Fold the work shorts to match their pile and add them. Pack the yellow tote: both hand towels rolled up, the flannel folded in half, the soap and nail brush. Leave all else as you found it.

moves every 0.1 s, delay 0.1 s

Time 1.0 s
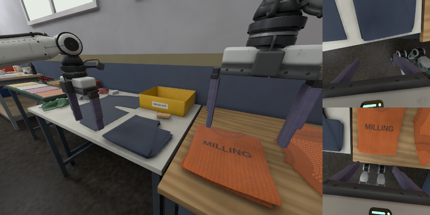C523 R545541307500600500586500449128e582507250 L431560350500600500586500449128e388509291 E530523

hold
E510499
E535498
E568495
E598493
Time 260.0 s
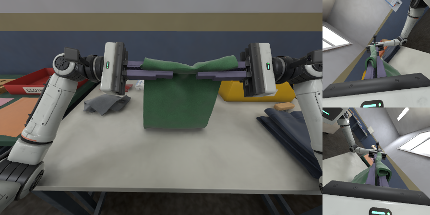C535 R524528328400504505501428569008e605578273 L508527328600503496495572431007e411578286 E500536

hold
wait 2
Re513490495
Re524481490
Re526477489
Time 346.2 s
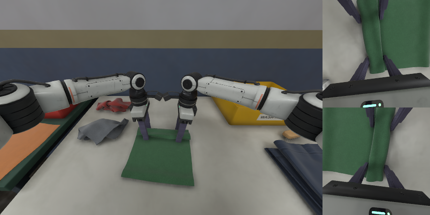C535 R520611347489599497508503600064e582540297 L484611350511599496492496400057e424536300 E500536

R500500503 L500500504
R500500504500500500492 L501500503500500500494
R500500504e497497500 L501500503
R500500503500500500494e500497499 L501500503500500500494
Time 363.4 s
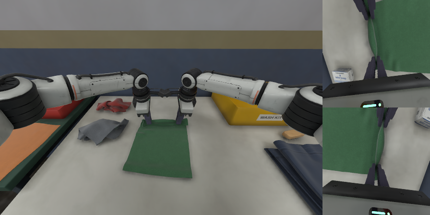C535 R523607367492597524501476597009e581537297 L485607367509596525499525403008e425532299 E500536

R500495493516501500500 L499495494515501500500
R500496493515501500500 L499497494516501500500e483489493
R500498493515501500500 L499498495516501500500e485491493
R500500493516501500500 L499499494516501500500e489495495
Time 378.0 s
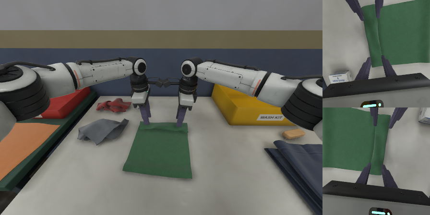C535 R522600358492599506509495599040e577533298 L484600362509599504491505401040e432527300 E500536

R500510510498499500491 L500510508498499500491
R500510510498499500500 L500510509497499500500
R500509510498499500490 L500510509498499500496
R500510510498499500500 L501510509498499500500
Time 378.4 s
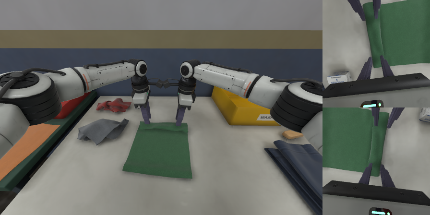C535 R522603362491600503508498600031e572536299 L484603365510600501492502400031e438531300 E500536

R500510508499499500500 L500510506498499501500
R501509504499499500500 L500508503
R501508502 L500507501
R499507501 L499508500500500500500
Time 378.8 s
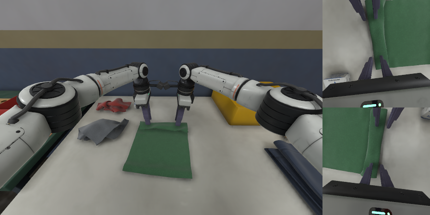C535 R522608365491600500506501600027e565539300 L484607367509600499493499400027e445536301 E500536

R500507500500500500500 L499509500499500500500
R500508500499500500500 L500508501
R500507500499500500495 L500506500499500500494
R500505499499500500500 L500505499499500500500
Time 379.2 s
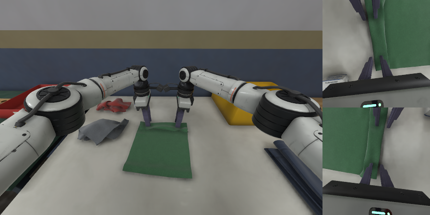C535 R522610365491600499506502600027e564541300 L484610368509600498493498400027e447538301 E500536

R500504499499500500490 L500505499499500500489
R500504499499500500500 L500505499499500500500
R500504500499500500493 L500505500499500500494
R500504499499500500500 L500505499499500501500
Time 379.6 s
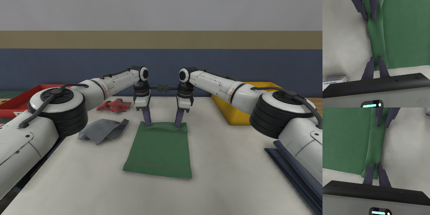C535 R522611365490600498506503600017e563541300 L484610367509599496493497400016e448539301 E500536

R500505500499500500497 L500506499499500501496
R500504499 L500505499499500500500
R500504499499500499500 L500506499498500500500
R500504499498500499500 L500506499
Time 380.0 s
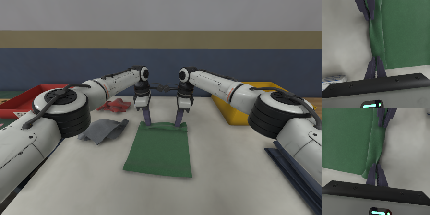C535 R522611364490599496506504600006e562541300 L484610367509599495494496400006e450539301 E500536

R500504498499500500500 L500505498
L500505499500500500500
R500503499501500500500 L500504499
R500502499 L500504499501500500500
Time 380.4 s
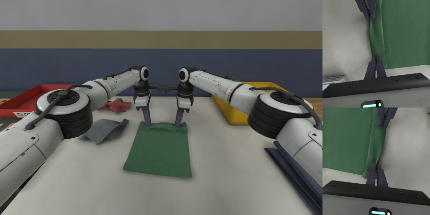C535 R522611364490599496506505600006e562541300 L484610366509599495494495400006e451540301 E500536

R500500499503500499500 L500502499504500500500
R500495498507500499500 L500497498507500500500e463480500
R500491497510501500500e535488495 L500493497510500499500
R501489496513501500500e534485495 L499490495512500499495
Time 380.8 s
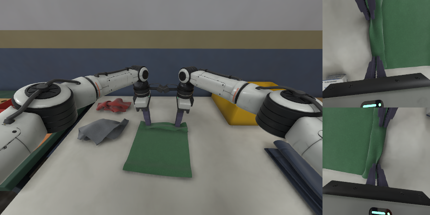C535 R522610363492600501506499600006e568540299 L484609366508600501494501400005e441535301 E500536

R500488494515500499500 L499488493515501499500
R499490492516500499500 L500489492516501499500
R499490491517500499500 L500490492517501498500
R499493490517500499500 L500493491517500498500
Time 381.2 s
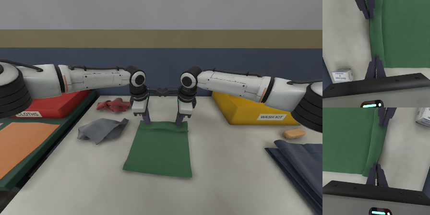C535 R522604361493597524507477597006e583533296 L484604363510597523493523403000e424524298 E500536

R499495490516500500500 L500495490516500499500
R499497490516500500495 L500497490516501499500
R500499490516500499500 L499499490516501499500
R499501489516500499500 L499502489516500499500e492493495
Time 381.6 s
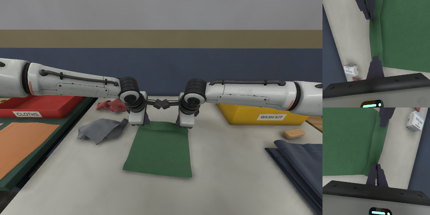C535 R521602357494588548507453588006e592531292 L484602360512588547493548412000e414516293 E500536

R500503489516500499500 L499504489517500499500e494500498
R500505489517501498500 L500505489517501499500
R499507489517501498500 L499507490517500499500
R498508489517500499500e494514504 L500507490517500498500
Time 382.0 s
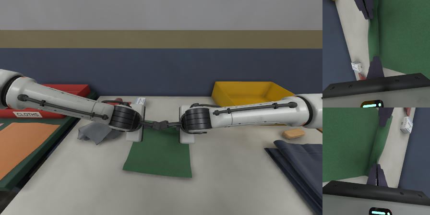C535 R521603352497573568506432573004e594533291 L483604354514573567494568427000e411517292 E500536

R499508489518500499500 L501508489517501498500
R499506491514500499500 L501506491514501499500
R499503495507500500500
R500501499502500500500
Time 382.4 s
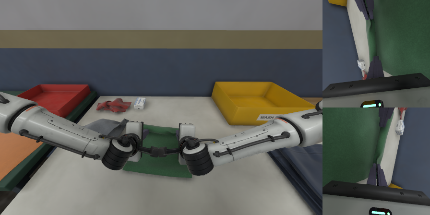C535 R521607347498555583505417555004e592541293 L483607350516555582495583445000e410528294 E500536

hold
hold
hold
R500499500500500500515 L500500500500500500514
R500499500499500500508 L500499499499500500511e497502499
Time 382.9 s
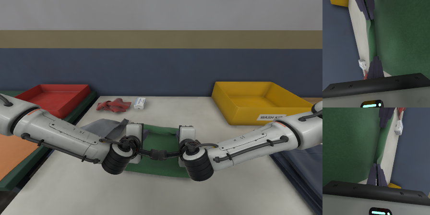C535 R521607346498554584505416554004e591541293 L483607350516554583495584446000e410529295 E500536

R500499500 Le497502499
R500499500499500500511 L499499499498500500517
R500499499
R500499498498500500500 L500498499499500500507
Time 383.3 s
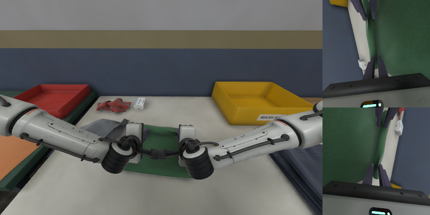C535 R521607346498555583505417555012e592541293 L483607349516555582495583445011e409529294 E500536

R500498495497500500500 L500498496497500500500
R499496492496500500500 L500496492496500500508
R499496490496500500500 L499496490496500501500
R500496490495500500505 L499496490495500501504
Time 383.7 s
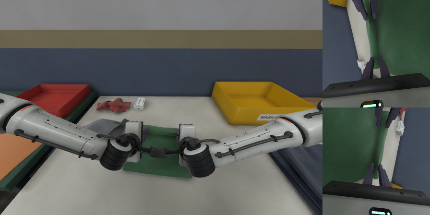C535 R520606344498559581505419559017e592539293 L483605348516558580495581442019e408527293 E500536

R501495495491500501500 L500495494491500501500
R500493499488500501504 L500493499488500501503
R500492500487500501500 L500492501487499501500
R500492500487500501504 L500492500487499501504
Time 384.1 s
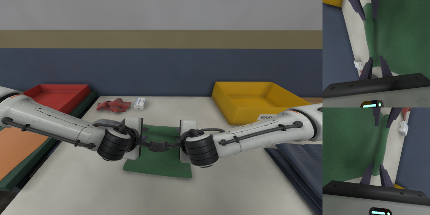C535 R520603342497568573505427568026e594535291 L483603345515568572494573432026e407521291 E500536

R500491500487500501500e501485497 L500492500487500501500
R500492501486500501500e499487498 L500492501486500501500
R500496505485500501500e499491499 L500495505484500501500
R501500510483500501505 L501499509483500501505
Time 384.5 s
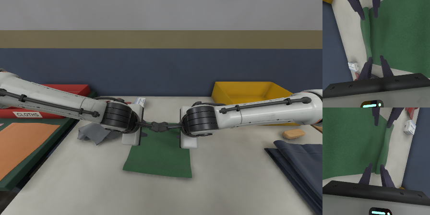C535 R520599342496581558507442581030e596529290 L483600345513581557493558419030e408513289 E500536

R500501512482500501500 L501502512482500501500e513501506
R500501512482500502500 L500502512482500501500
R501500512482500502500 L501500511482500501500
R501500512482500501505 L501500511482500501505
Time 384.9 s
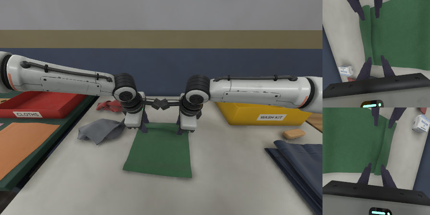C535 R521599347494594535508466594035e592528292 L483599350512593534492535406035e413514292 E500536

R501500511482500501500 L500500512482500502500
R501500510484500501500 L500500511483500501500
R500499507491500501500 L501499506490500500500
hold
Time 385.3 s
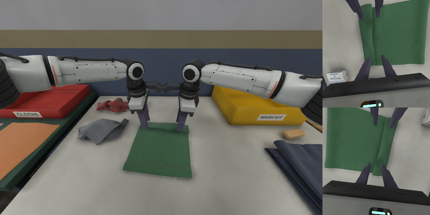C535 R521599351492599508508493599040e582531296 L483599355510599507492507401040e425522297 E500536

hold
hold
R501501501500501500500 L500501501
hold
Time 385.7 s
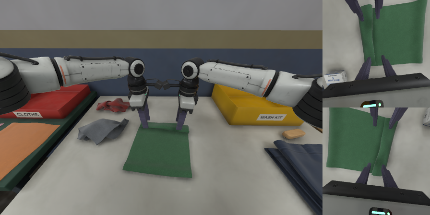C535 R521599352491599506508495600040e581532296 L484599355510599504492505400040e426522298 E500536

hold
hold
hold
R501505507499500500503 L501505508499501500503
R502509513498501500500 L502510516498501500500
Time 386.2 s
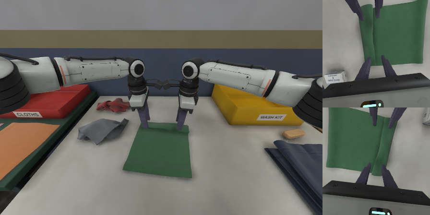C535 R521599352491599506509495599040e581532296 L484599355510599504492505400040e426522298 E500536

R502512516498501500500 L503512519498501501500
R501511516498501500497 L502511518498501501497
R501511516498501500500 L502511517498502500500
R501510515498502500500 L501511517498502500500
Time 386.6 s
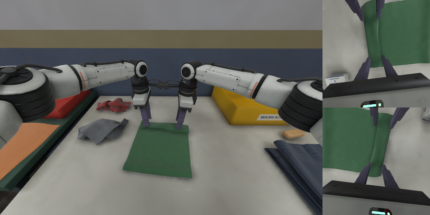C535 R522603358491600502510498599043e575535298 L484603363509600501490502401043e436529300 E500536

R501510509 L501510511
R500508504500500500500 L501508504500500500504
R500507501499500500500 L499507501500499500500
R500507500 L500507500499500501500
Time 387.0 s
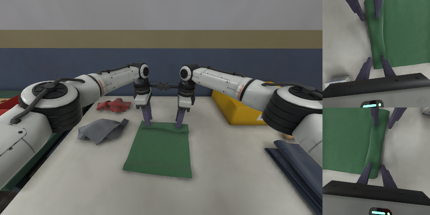C535 R522608363491600500511501599037e569538299 L485608367509600498488499401037e446536301 E500536

R500508500499500500500 L500508500499500501500
R500507500499500500495 L500507500499500500495
R500505499499500500500 L500506500498500500500
R500505499498500500490 L500506499498500500491
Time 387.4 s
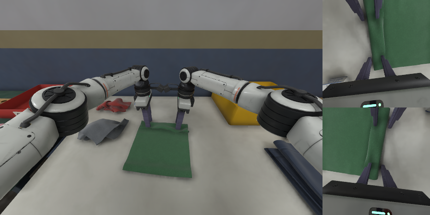C535 R522610363491600498512503599037e567540300 L485610367509600497488498401037e450539301 E500536

R500505498 L500505498498500500500
R500505499498500500495 L500505498498500500486
R500505498 L500506499
R500505498499500500493 L500506499499500501493e512506497
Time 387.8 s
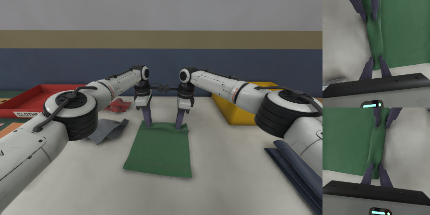C535 R522610362490599496511506599023e565541300 L485610366509599493488494401023e455541300 E500536

R500505498499500500500 Le517508496
R501505499499500500495 L500506500499500500493e511506497
L500506500499500500500e502503499
R501505499499500499496 L500506499499500501493e494500502
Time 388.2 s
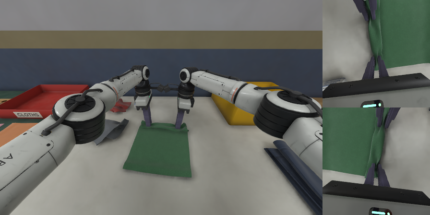C535 R522611361490599494511507599012e565541300 L485610366509599492488493401013e459542299 E500536

L500506499499500500493e489499503
R501505499 L500506498499500500500e490499502
R501505498 Le493500502
R501504498 L500506498
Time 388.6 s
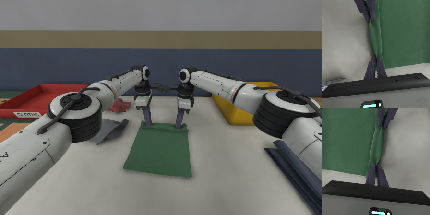C535 R522611361490599494511507599008e565541300 L485610365508599492489493401007e456541300 E500536

R501504498500500500500
L499505499500500500500
R501503499501500500500
R501502499502500499500 L499504499501500500500
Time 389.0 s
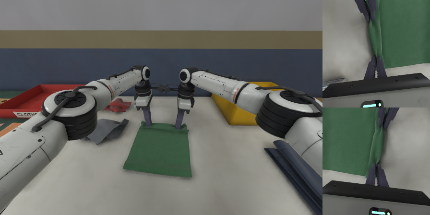C535 R522610360490599494511507599008e566541300 L485610365508599492488493401007e453540300 E500536

R501501499505500499500e515492498 L499502499505500500500e464483502
R501498498508500499500 L499500498509500499500
R501496497511500498500 L499497496511499498500
R502494497513500498500 L499495496513499498500
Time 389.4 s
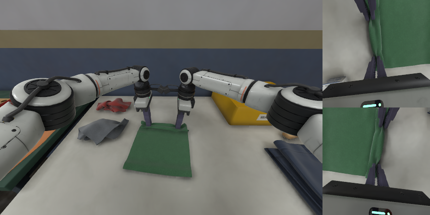C535 R522609360491600502511499599007e573537299 L485609365508600500488501401007e441533301 E500536

R501491497515500499500 L499492496514500498500
R500490497515500499500 L499490496515500498500
R500491497514500499500 L500491497514500498500
R500494498508500499500 L500495498508500498490
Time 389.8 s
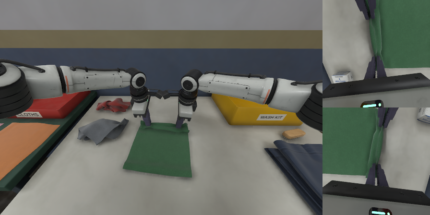C535 R522606358494597523511477597007e584533295 L485606363511597521489523403006e424524298 E500536

hold
hold
hold
hold
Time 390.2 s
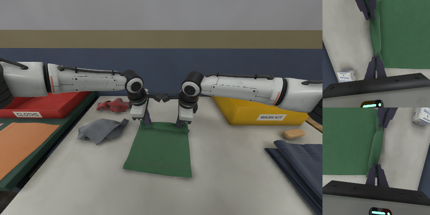C535 R522605358494595530511470595007e587531294 L485605362513595528490530405006e421521296 E500536

hold
hold
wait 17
R500498500506500499500 L499498500506500500500e496490496
R500496499511500499500 L499496500512500499500
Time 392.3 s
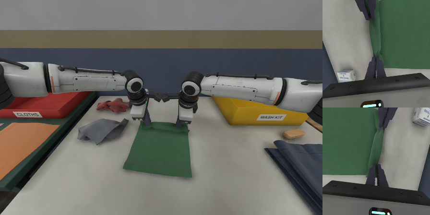C535 R522605358494595530511471595007e587532294 L485605362513595528490529405005e421521296 E500536

R500494498513500499500 L500494498514500499500
R500495499513500499500 L500494498513500499500
R500495499513500499500 L500495499513500499500
R500494499513500498500e505493497 L500495499513500499500
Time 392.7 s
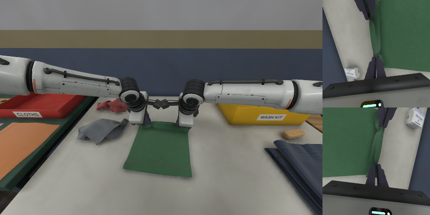C535 R522603357496588547510454588007e590530293 L485603362514588545490547412004e417515293 E500536

R500496498513500498500 L500496498513500499500e490500497
R499498498513500498500 L499497498513500498500e486511499
R500499498513500499500 L500498498513500498500
R500498497513500499500 L500497498513500499500
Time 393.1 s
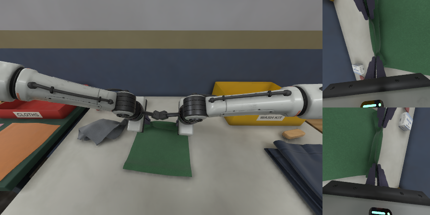C535 R522601357498577563509437577007e592529292 L484601361516577561491563423004e412516292 E500536

R501497497513500498500 L500498498514500499500
R500498497513500498495 L500498498514500499500
R499500495513500499500 L499500496514500499500
R500502493513500499500 L499501493514500499500
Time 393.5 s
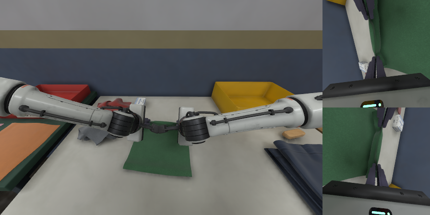C535 R522600355500563577507423563007e592532292 L485600360517564575493577437004e409521292 E500536

R500502492513500498500 L500502492514500498500
R499503491512501498500 L500502491512500498500
R499507487508501499500e490511505 L500506488508500499500
R499510485503500500500e493507503 L499510486503500500500
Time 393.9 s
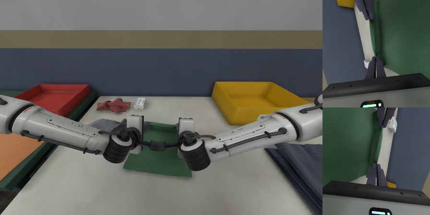C535 R522601352501548588505412548004e589538294 L484601356519548586495588452004e408530294 E500536

R500510488499500500500 L500510488499500501500
R500509492496500500500 L500509492496500501500
R500507494494500501500 L500507494495500500500
R500507495495500501500 L500506495495500500500
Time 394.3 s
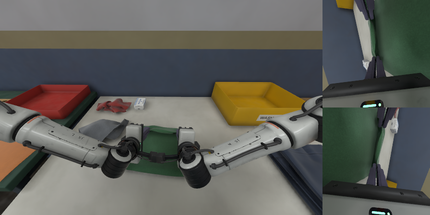C535 R521606347501548588505412547004e587540295 L484606351519548586495588452004e408533294 E500536

R500505497497500500500 L500504497
hold
hold
R500500500
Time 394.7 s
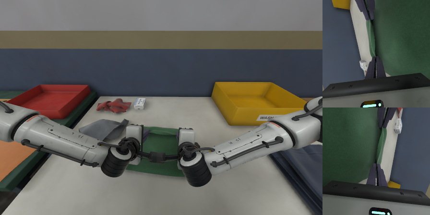C535 R521608345501552585506415552004e588540294 L484608350519552584494585448004e408533294 E500536

R500500500500500500515 L500500500499500500514
R500499500499500500503 L500500500499500500504
R500499500498500500507 L499499500499500501507
R500499499498500500500 L499499499498500501500
R500499499498500501513 L500499499497500500500
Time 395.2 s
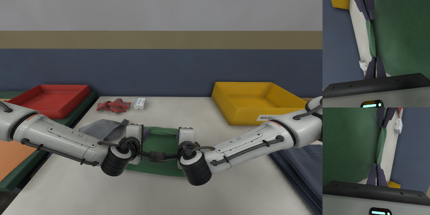C535 R521607345501553585506415553004e589540294 L484608350518553583494585447015e408532294 E500536

R500499499497500501500 L500499499497500500506
R500499499497500500500 L500498499498500500500
R500497495497500500500 L500497495497500500500
R499496492496500500500 L500496491496500500500
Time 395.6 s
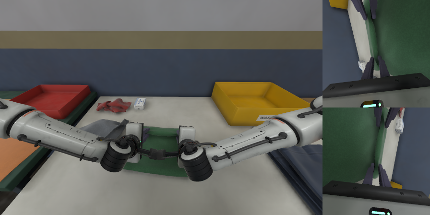C535 R521607345500556583506418556017e589539294 L484607349518556581494583444018e407531294 E500536

R499496490496500500500 L499496490496500501500e499488497
R500496491495500501505 L499496491495500501505
R501494495491500501500 L500494495491500501500
R500491499488500501509e507482495 L500491499488500501504
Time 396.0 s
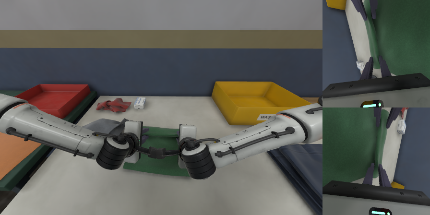C535 R521604341500561579507421561017e591536293 L484604345518561577493579439023e407525292 E500536

R499491500487500501500 L499491500487500502500
R500490500487500501504 L500490500487500502504
R501490500487500502500 L501490500487500501500
R500491500487500502500 L500491500486500501500
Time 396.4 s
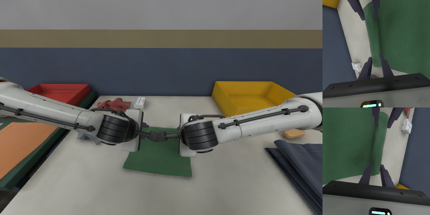C535 R521600341499575566508434575030e594529291 L483600345516575564491566425031e407516289 E500536

R500495504485500501500 L500495504484500502500
R500499509483500501505 L500499508483500502505e512493504
R501501511482500502500 L501501510482500502500
R501501510482500502500 L501501510482499502500
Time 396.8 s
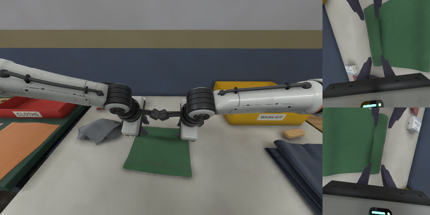C535 R521598342497588548510453588035e594526290 L483598347514588546490547412036e410511289 E500536

R500501509482500502500 L501501509482500502500
R500500509482500502505 L500500509482500501505
R501499510482500502500 L500500509482500501500
R501499509484500502500 L501500509484500502500
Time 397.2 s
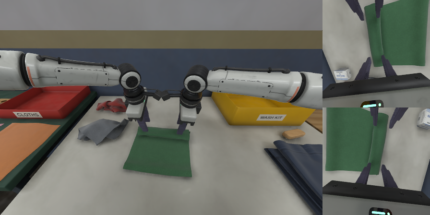C535 R521598347494597521511479597040e589528293 L484598351511597520489521403041e417517294 E500536

R500500505490500501500 L501499506490500501500
R500500502 L500499502
hold
hold
